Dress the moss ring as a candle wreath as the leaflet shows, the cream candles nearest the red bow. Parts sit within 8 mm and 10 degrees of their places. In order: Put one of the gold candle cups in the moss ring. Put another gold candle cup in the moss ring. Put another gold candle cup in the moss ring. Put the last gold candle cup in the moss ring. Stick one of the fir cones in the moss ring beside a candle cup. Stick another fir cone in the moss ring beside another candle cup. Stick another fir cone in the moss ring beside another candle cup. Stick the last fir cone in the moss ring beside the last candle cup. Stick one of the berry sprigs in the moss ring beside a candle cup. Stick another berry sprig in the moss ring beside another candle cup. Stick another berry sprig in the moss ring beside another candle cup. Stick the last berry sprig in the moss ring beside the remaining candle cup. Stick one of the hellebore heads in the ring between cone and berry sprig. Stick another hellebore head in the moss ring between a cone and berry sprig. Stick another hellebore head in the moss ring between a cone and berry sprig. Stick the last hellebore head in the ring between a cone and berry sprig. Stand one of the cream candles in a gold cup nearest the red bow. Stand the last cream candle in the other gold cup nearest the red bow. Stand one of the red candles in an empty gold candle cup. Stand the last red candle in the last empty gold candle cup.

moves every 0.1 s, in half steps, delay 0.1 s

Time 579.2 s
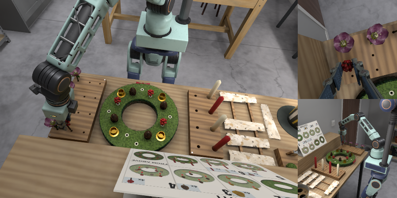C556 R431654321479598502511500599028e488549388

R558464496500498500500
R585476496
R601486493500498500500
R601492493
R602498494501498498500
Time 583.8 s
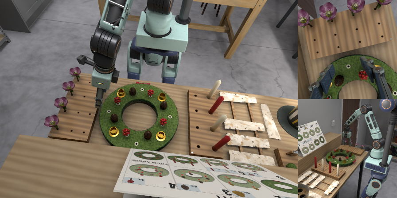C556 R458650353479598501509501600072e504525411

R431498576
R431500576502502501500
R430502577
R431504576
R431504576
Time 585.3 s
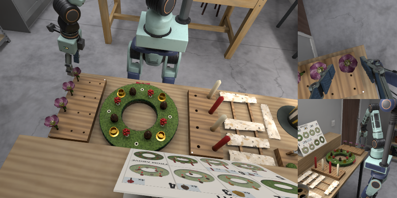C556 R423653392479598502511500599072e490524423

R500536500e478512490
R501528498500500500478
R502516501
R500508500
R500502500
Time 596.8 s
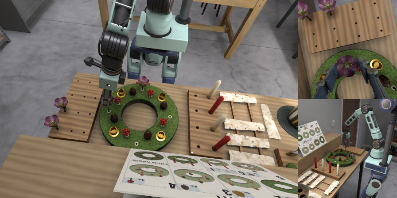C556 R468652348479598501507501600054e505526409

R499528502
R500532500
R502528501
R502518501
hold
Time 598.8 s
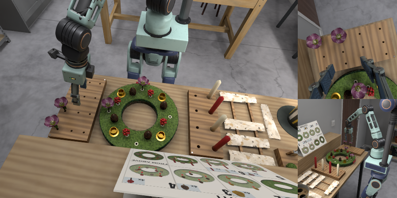C556 R437645347480598502509500600072e492530408

R413530499499502502500
R422530499499502502500e451536485
R441528498
R466522499
R487512499499500502500
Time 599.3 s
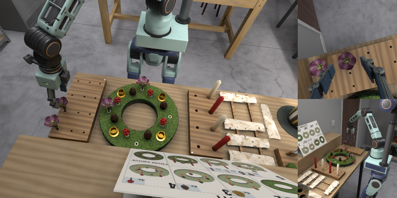C556 R419652347480598502511500599072e480539404

hold
hold
hold
R501516498
R501532498
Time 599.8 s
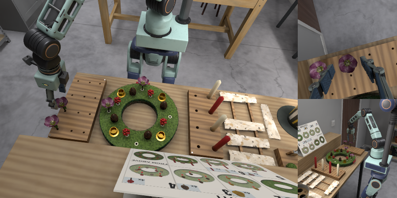C556 R418654347479598502511500599072e480540403

R500536500
R500528500500500500478
R500516500
R500508500
hold
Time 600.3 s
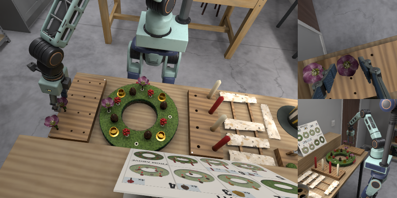C556 R418660347479598502511500599055e479542401

hold
hold
R500500500500500500494
hold
hold
R500476500
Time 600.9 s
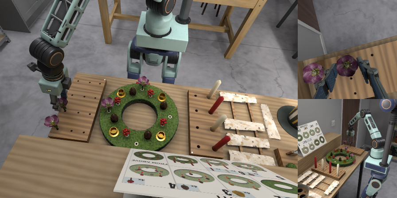C556 R418660347479598502511500599054e479542401

R500450500
R503426499
R510412499
R536410498
R564418497
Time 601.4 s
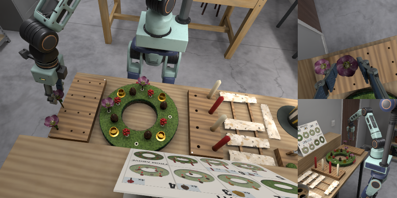C556 R422640347479598502511501599054e485534407

R587436497
R599456497503498499500
R608472497e549468528
R610484497
R610492497
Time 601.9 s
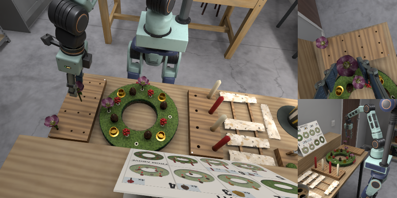C556 R449629346478598502510500600054e500524415

R613496496
R615502497500498500500
R610506497
R610510497
R613512496
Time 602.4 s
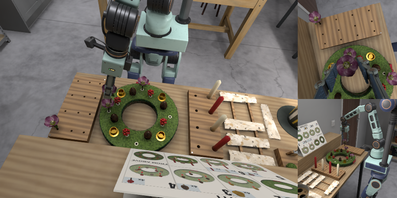C556 R479630345478598501509501600054e511520419

R613516496501498498500
R612518498
R612522498
R610522497
R610526497e520508481
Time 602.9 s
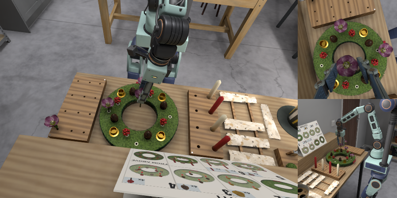C556 R510635344478598502509500600054e520520416

R608528497499498497500
R605534498
R596534498
R573534498
R545526498
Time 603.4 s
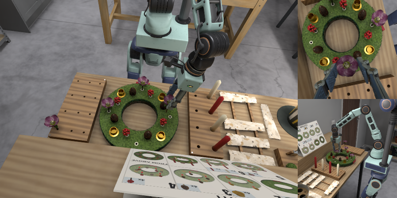C556 R536644343478598501508500600054e527524409

R519514499
hold
hold
R500500500
R500504500
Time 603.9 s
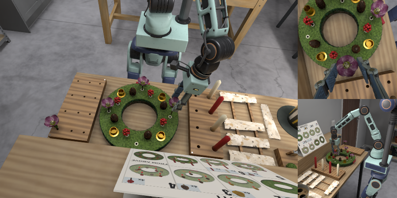C556 R538645343479598501508501600054e528525408

R500518500
R500532500
R500532500
R500524500
R500524500
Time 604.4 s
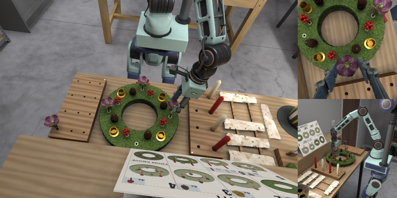C556 R538652343479598501508500600054e529527404

R499528502
R500532500
R500530500
R500518500
hold
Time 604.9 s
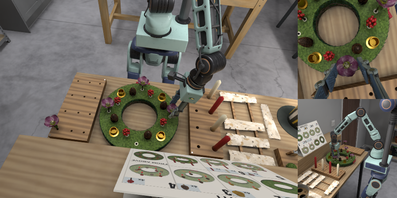C556 R538659343479598501508501600054e530530401

hold
R500502500500500500518
hold
R500498500
R500490500
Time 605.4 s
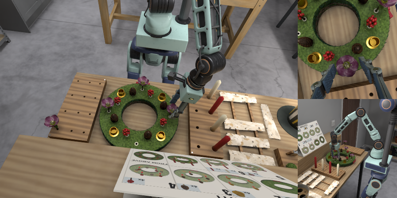C556 R538659343479598501508501600072e530530401

R500472500
R496454500500498500500
R474446497500488500500
R447446492500476500500
R422460487501468498500
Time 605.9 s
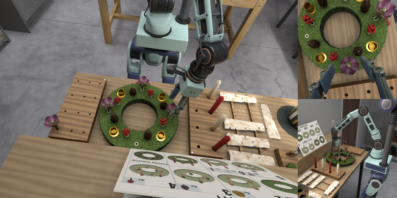C556 R533647342479598499498501600072e526524408

R407476486502464501500
R397488482502464501500e454492515
R393494485500464500500e452494512
R393496485500464500500e456496512
R396498484499464502500e458500508
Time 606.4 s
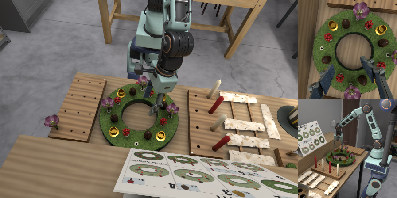C556 R505644339481598493465500594072e514522413

R397500482499464502500
R396502484500464500500
R393504485500462500500
R393506485499462502500
R399506483499464502500
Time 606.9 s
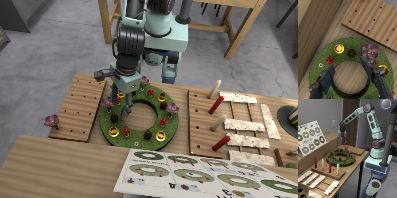C556 R476644334485598487435500576072e500524413

R399508483499464502500
R396510484499464502500
R393510485500464500500
R398510485500464500500
R398512485499464502500e422544503
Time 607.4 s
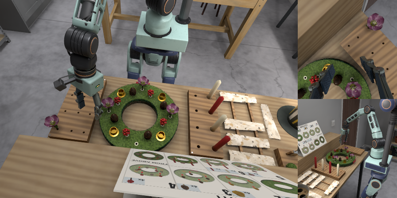C556 R449647330490598483413500550072e481533412

R395514486497464501500
R393514485497464501500
R400516486499466502500
R409518487499468502500
R428518489499474502500
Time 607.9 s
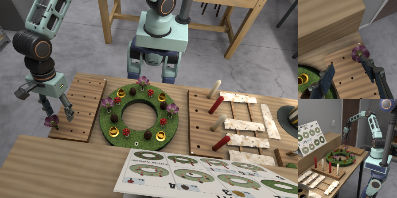C556 R421651326496598481402500518072e461549411

R456514493499484502500
R479506497499492502500
hold
R500500500
hold
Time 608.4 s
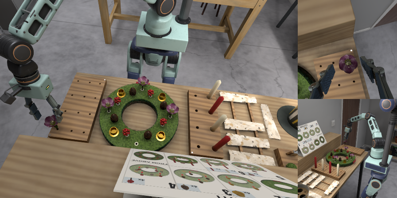C556 R415653325498598480401500510072e458554411

hold
hold
R500516500
R500530500
R500534500
R500528500500500500478
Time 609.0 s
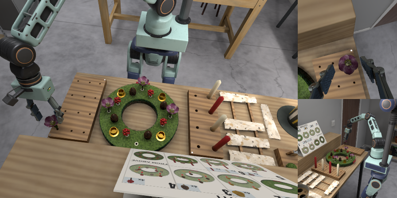C556 R415657325497598480401500511072e457556410

R500518500
R500508500
hold
hold
hold
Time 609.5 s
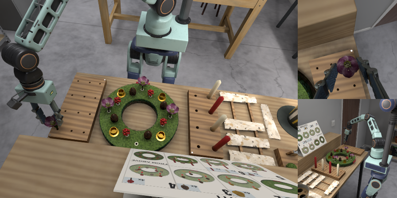C556 R415660325497598480401500511053e456557409

R500500500500500500496
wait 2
R500476500
R500452500
R499434502
R502434501
R518440497
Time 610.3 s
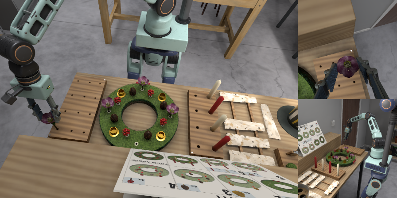C556 R415650325497598480401499511053e459552411

R542452492
R571458485e531462506
R595464483500498500500
R604472484
R608478481
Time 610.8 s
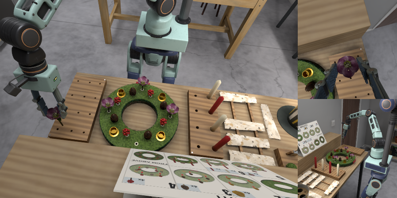C556 R432638323497598479401499510053e469541413

R606482480501498498500
R608484481
R605488482
R607492483
R608498481500498500500e536486489
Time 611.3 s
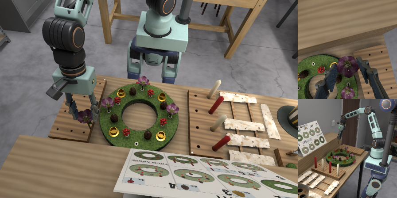C556 R461633317497598480400499509053e482533411

R610502480
R608508481501498498500
R602516483
R597534484
R581546487498498499500
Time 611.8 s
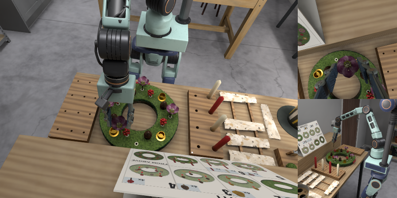C556 R490636312498598480400499508053e492532405

R553550491
R524540495
R507522500
hold
hold
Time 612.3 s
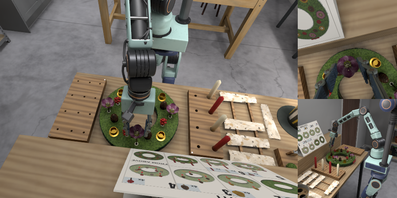C556 R500646311498598479400500507053e494534401

hold
R499516502
R499532502
R499534502
R499526502
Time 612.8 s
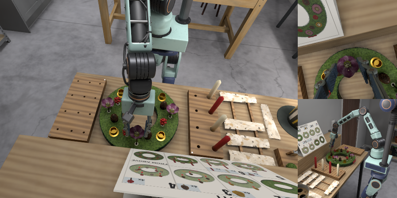C556 R500650311498598479400500507053e494535399

R500524500
R500528500
R500532500
R500530500
R500518500
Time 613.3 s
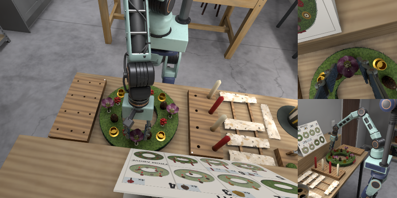C556 R499658311498598479400500507053e494538396

R500506500
hold
hold
R500502500502500501519
R500500500e493504500
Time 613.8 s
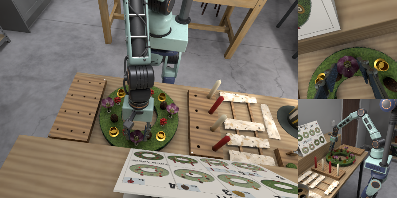C556 R500659311498598479400500507053e494539395

R500498500e492502502
R500490500500500500478e497496505
R503472502501504498500e505486512
R509454505501510498500e513476521
R528446519501522498500
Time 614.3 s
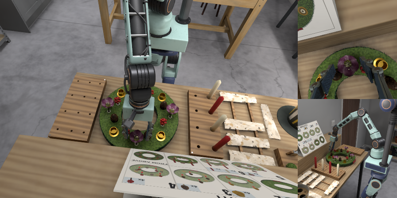C556 R500655311498598480400500510059e494536398

R553450535504532498500
R566460545505534496500
R567470548505534496500
R567476548505536496500
R572480548505536496500
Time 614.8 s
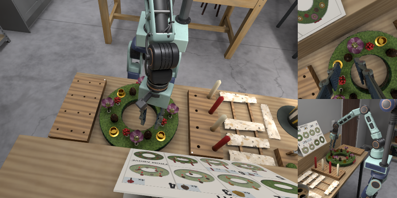C556 R515644322495598483408502539040e507526407

R572484551505536496500
R572484551505536496500
R573486549505534496500
R573488549505534496500
R572490551505536496500
